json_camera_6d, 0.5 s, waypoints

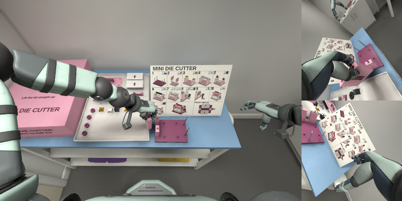R 409 72 562, 1 56 83, -35 -77 53, 81, tips 13 -10 103, 18 89 104, 4 90 105, -10 90 102. L -11 74 612, -1 57 82, -95 25 -19, 13, tips 12 -28 104, 20 -53 105, 6 -53 105, -8 -36 47. Base. Head 0 55. Camera 741, 0 -58 -82
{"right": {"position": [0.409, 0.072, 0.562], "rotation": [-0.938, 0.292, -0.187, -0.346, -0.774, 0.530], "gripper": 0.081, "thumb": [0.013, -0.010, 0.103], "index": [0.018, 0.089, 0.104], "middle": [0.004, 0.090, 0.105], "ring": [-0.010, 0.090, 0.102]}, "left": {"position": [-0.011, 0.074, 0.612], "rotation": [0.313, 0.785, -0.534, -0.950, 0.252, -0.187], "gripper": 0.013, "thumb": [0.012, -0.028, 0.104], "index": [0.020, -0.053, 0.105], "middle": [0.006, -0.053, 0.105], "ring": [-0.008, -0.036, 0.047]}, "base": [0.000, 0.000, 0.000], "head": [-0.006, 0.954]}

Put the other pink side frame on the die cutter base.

{"right": {"position": [0.409, 0.072, 0.562], "rotation": [-0.938, 0.292, -0.187, -0.347, -0.774, 0.529], "gripper": 0.081, "thumb": [0.013, -0.010, 0.103], "index": [0.018, 0.089, 0.104], "middle": [0.004, 0.090, 0.105], "ring": [-0.010, 0.090, 0.102]}, "left": {"position": [0.045, 0.065, 0.591], "rotation": [0.382, 0.766, -0.518, -0.924, 0.309, -0.224], "gripper": 0.001, "thumb": [0.014, -0.046, 0.098], "index": [0.019, -0.045, 0.102], "middle": [0.005, -0.045, 0.101], "ring": [-0.008, -0.035, 0.047]}, "base": [0.000, 0.000, 0.000], "head": [-0.006, 0.954]}
